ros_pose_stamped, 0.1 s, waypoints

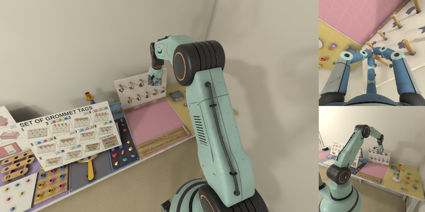R 655 -77 1070, 23 0 -97, 94 27 22, 8, tips 0 -9 143, 13 5 145, -13 5 145. Base. Head -25 47. Camera 42 176 1562, 62 -29 -73, -42 -91 0
pose: {position: {x: 0.6548, y: -0.0771, z: 1.0699}, orientation: {x: 0.601, y: 0.791, z: 0.070, w: 0.092}}
gripper: {position: 0.0084}
thumb: {thumb_x: 0.0000, thumb_y: -0.0091, thumb_z: 0.1435}
index: {index_x: 0.0131, index_y: 0.0050, index_z: 0.1454}
middle: {middle_x: -0.0127, middle_y: 0.0047, middle_z: 0.1452}
base: {forward: 0.0000, left: 0.0000, turn_left: 0.000}
head: {pan: -0.436, tilt: 0.821}

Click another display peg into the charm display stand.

pose: {position: {x: 0.6629, y: -0.0773, z: 1.0714}, orientation: {x: 0.600, y: 0.792, z: 0.070, w: 0.093}}
gripper: {position: 0.0000}
thumb: {thumb_x: 0.0000, thumb_y: -0.0085, thumb_z: 0.1429}
index: {index_x: 0.0023, index_y: 0.0036, index_z: 0.1404}
middle: {middle_x: -0.0030, middle_y: 0.0018, middle_z: 0.1409}
base: {forward: 0.0000, left: -0.0001, turn_left: 0.000}
head: {pan: -0.429, tilt: 0.820}
